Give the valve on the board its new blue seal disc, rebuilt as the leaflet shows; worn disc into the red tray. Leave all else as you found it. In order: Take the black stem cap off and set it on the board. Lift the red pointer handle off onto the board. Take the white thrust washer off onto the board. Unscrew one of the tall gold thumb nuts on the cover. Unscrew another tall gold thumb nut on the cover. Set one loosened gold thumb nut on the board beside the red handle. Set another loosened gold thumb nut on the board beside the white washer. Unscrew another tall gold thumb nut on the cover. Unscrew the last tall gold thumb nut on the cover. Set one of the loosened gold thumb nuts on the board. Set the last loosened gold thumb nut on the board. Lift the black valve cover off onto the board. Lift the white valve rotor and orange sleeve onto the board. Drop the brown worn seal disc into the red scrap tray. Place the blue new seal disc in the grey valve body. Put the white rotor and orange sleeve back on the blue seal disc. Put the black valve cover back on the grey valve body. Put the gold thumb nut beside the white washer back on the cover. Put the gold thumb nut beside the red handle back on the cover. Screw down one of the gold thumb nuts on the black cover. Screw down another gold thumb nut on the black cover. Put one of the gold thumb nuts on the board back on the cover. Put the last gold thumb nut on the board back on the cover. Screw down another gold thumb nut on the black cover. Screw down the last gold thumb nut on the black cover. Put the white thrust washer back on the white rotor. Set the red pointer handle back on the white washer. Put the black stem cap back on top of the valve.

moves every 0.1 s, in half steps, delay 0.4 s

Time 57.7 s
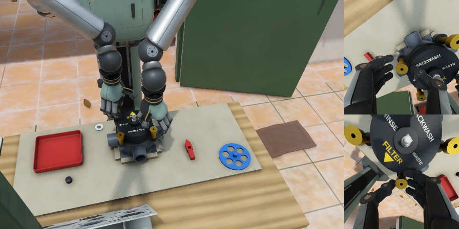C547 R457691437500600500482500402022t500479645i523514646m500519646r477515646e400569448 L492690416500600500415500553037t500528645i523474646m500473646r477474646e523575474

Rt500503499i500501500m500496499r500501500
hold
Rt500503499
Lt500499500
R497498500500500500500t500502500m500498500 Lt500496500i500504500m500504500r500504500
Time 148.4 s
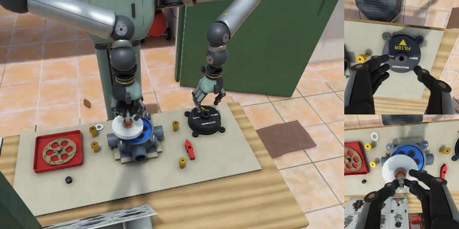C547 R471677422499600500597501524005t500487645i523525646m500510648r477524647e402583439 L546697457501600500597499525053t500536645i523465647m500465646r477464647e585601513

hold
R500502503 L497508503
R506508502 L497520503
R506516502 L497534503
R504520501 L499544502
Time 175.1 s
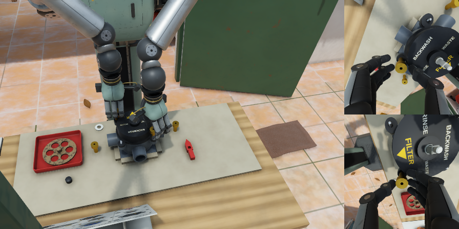C547 R457691437500600500510500400022t500480644i523518646m500520647r477518646e401567450 L492690416500600501433499574037t500528646i523465646m500473647r477464647e526577473

R498496496499620502500t500511496i500503502m500487497r500502502 L500502503500382497500r500503500
R497496497499622502500t500509497i500504502m500489497r500504502 L497500503500382497500i500503500r500503500
R497498497497624500500t500507498i500505502m500491498r500505502 L497500503500380500500i500503500r500503500
R496498499497620500500t500504498i500505501m500493498r500505501e488522487 L499500502500380500500i500503500r500503500e512526492
R497498500499616502500t500503499i500505501m500494498r500505501 L499500502498384499500i500503500r500503500
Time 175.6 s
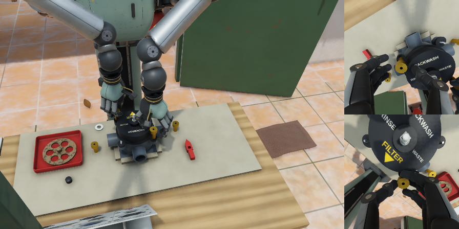C547 R457691438500600500438500422020t500483644i523508643m500521647r477508643e396575444 L492690416499600500400499505044t500532645i523464647m500470646r477464647e536587470

R496498502500618500500t500501500i500504501m500495499r500505501 L497498500498384499500i500503500r500503500
R496498502500618500500t500503499m500494498r500503501e489522488 L499498502500386500500i500503500e504524493
R496498502499618502500t500506498i500500501m500493498r500499500 L499500502500384500500e497510495
R497498503499620502500t500508497i500499500 L499500504501380498500e495506496
R497498503499620502500t500509497i500498499 L499498504500380500500e497508495
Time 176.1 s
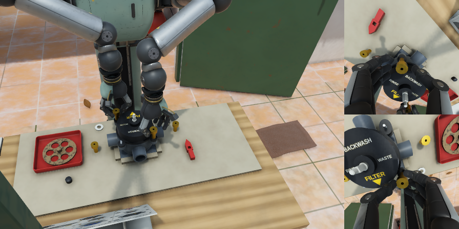C547 R457691437500600500401500511022t500481644i523514645m500521647r477514645e393580440 L492690416499600499442499419044t500532645i523467647m500470646r477468647e539593469

R497500503499618502500 L499498502498382499500e494500498
R497498503499618502500t500508498i500499500 L500498503498382499500e493500496
R499498504500620500500e497514495 L497498503500382500500e491498498
R499498504500620500500t500507498 L497500503500380500500e495506496
R499498504499618502500t500506498i500501500 L500500503500382500500e494500498
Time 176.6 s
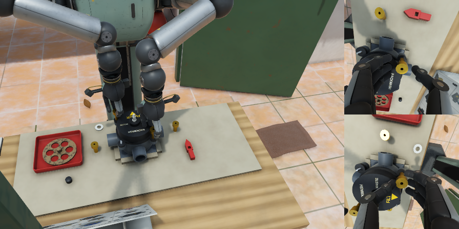C547 R457691437500600500466500594022t500480645i523515646m500519647r477514646e390585437 L492690416500600500546500411044t500532645i523470647m500470646r477470647e540596468

R499498504499620502500t500505498m500495498r500501500 L500500503500382500500e494500498
R500498506499620502500t500504499m500496499 L500498503498380499500e494502498
R500498506498618499500i500501501r500502501e498518493 L500498503500382500500e498508496
R502498504498620499500m500495499e500508497 L500498503500380500500e497504497
R502498504500620500500e503500500 L500500503500380500500e494500498
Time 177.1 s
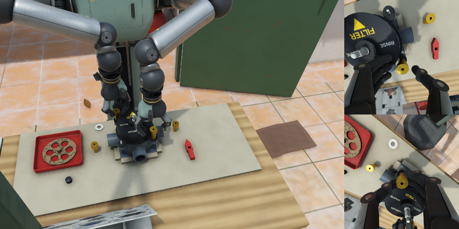C547 R457691437500600500569500573022t500480645i523514645m500520647r477514645e389589435 L492690416500600500600500502044t500532645i523470647m500470646r477470647e539595468

R502498504500618500500e506492502 L500498503498384499500e497504497
R502498504499608502500t500503499m500496499 L500498503498392499500
R500498503499590502500i500501500 L500500503500410500500
R502500501500564500500t500502499r500501500e498510496 L502500501500436500500e501514496
R502498501498532499500m500497499 L502498501500468500500
